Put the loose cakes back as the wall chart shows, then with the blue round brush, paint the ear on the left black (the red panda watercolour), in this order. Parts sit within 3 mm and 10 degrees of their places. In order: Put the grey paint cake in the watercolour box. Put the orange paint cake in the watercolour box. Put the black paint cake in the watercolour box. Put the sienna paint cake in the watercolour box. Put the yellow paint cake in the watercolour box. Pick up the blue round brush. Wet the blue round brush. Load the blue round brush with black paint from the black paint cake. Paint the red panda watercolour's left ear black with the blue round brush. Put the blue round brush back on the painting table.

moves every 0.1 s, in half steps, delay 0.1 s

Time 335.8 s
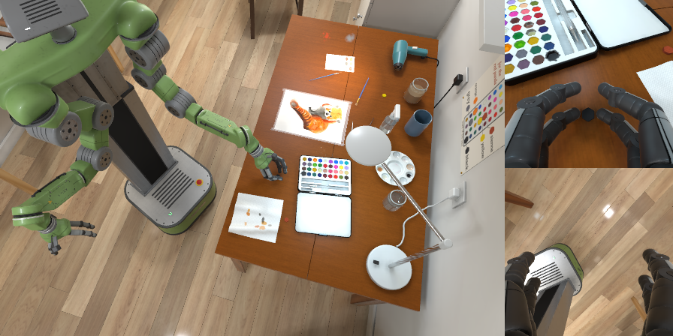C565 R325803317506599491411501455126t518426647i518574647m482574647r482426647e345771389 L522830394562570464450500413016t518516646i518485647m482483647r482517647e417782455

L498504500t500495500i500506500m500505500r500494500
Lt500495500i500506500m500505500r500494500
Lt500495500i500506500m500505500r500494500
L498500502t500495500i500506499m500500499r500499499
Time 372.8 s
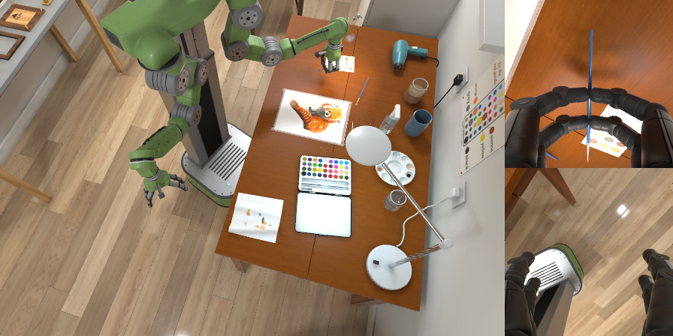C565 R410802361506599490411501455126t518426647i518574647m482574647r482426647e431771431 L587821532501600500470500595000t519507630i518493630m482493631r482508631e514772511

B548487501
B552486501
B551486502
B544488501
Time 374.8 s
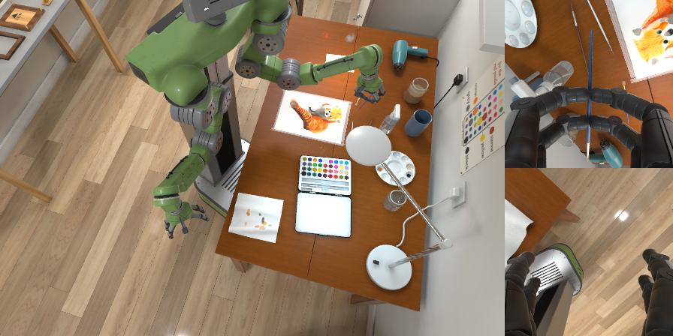C565 R431803332506599491411501454126t518426647i518574647m482574647r482426647e451771405 L620788459534594499425528560000t519507630i518493630m482493631r482508630e530763474

L527482379465460475500
L527484379461462477500
L529488379458462479500
L531490379452464481500
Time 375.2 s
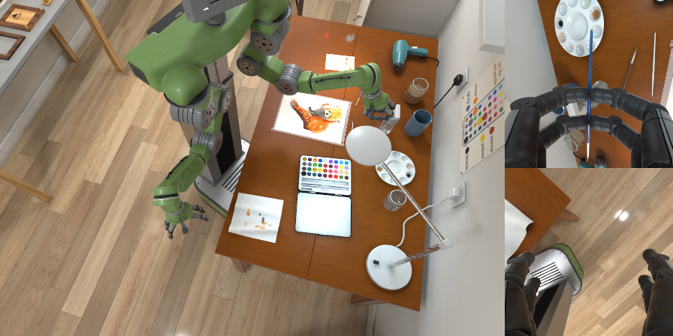C565 R431803332506599491411501454126t518426647i518574647m482574647r482426647e451771405 L627784432551585488419553525000t519507630i518493630m482493631r482508630e531765469

L529494379448468485500
L529496381446470489500
L529498381442472491500
L529502381440474495500
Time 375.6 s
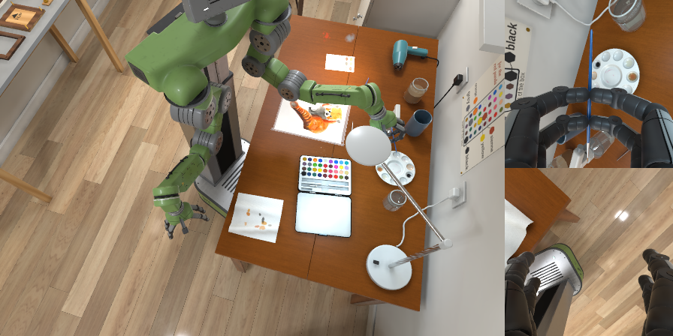C565 R431803332506599491411501454126t518426647i518574647m482574647r482426647e451771405 L634783405563572470422560483000t519507630i518493630m482493631r482508630e534767463

L529504381438476499500
L531506381434480504500
L531508381432484508500
L531512385434486512500i500524480
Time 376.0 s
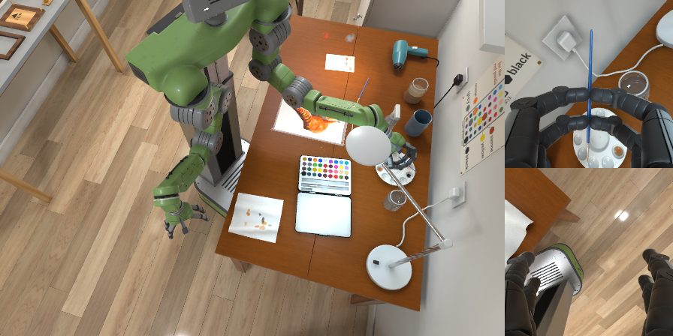C565 R431803332506599491411501454126t518426647i518574647m482574647r482426647e451771405 L641784378567556451426540445000t519507630i518493630m482493631r482508630e540768455

L529516389436490513500
L526524403442494515500
L520536422450496515500
L505552462470498511500
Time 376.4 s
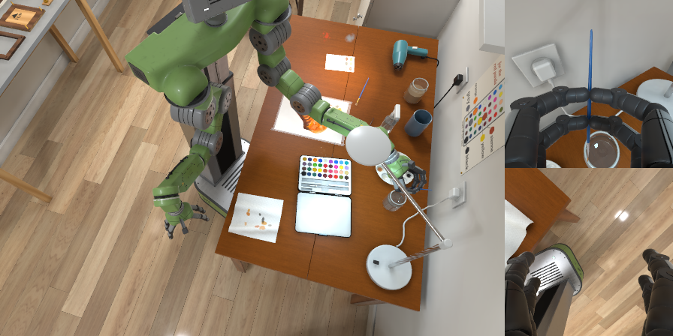C565 R431803332506599491411501454126t518426647i518574647m482574647r482426647e451771405 L647789356565539435428505431000t519507630i518493630m482493631r482508630e547767447

L490562502488500504500
L484560518
L486550520
L490538514
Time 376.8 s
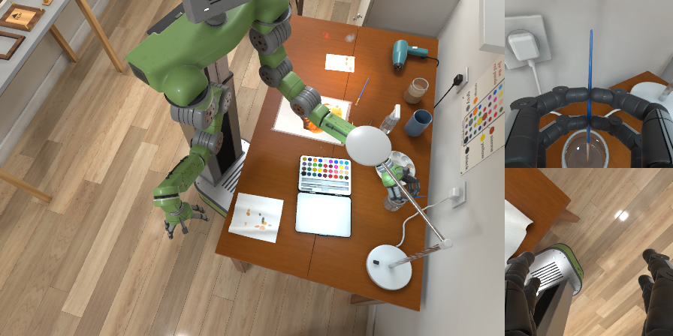C565 R431803332506599491411501454126t518426647i518574647m482574647r482426647e451771405 L644802357564537433428500431000t519507630i518493630m482493631r482508631e545772449

L492532510
L496516506
hold
L498498502
